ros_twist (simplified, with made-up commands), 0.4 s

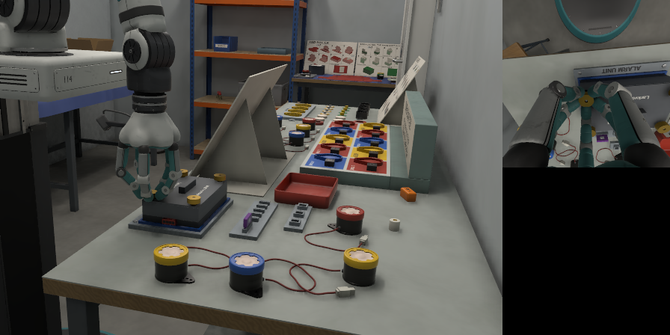R 370 -113 870, 0 0 -100, 86 51 0, 19, tips 0 -18 145, 17 -6 146, 10 14 146, -10 14 145, -17 -6 146. Base. Camera 761 -900 1168, -24 93 -28, 97 26 4

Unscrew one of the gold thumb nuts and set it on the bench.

twist: {linear: {x: 0.000, y: 0.000, z: 0.002}, angular: {x: 0.02, y: -0.01, z: 2.00}}
gripper: {position: 0.004}
thumb: {thumb_x: 0.000, thumb_y: 0.000, thumb_z: 0.000}
index: {index_x: 0.000, index_y: 0.000, index_z: 0.000}
middle: {middle_x: 0.000, middle_y: 0.000, middle_z: 0.000}
ring: {ring_x: 0.000, ring_y: 0.000, ring_z: 0.000}
little: {little_x: 0.000, little_y: 0.000, little_z: 0.000}
cmd_vel: {linear: {x: 0.000, y: 0.000}, angular: {z: 0.000}}
